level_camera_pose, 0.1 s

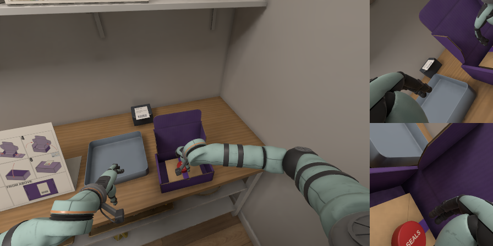R -2 590 410, 7 100 5, -50 0 87, 71, tips 13 -3 105, 18 81 105, 3 81 105. L -213 497 255, -1 97 26, 4 26 -97, 81, tips 13 11 103, 18 -87 105, 3 -89 105. Base. Head -17 40. Camera 1510, 0 66 75, 100 -1 0
R499647352507600505450500587071t500500500i500500500m500500500 L447624314499597526504526403081t500500500i500500500m500500500 B500500500 E500500

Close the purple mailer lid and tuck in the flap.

R504641347508600504450500587071t500499500m500499500 L450623316500595531501531405081i500498499 E501500
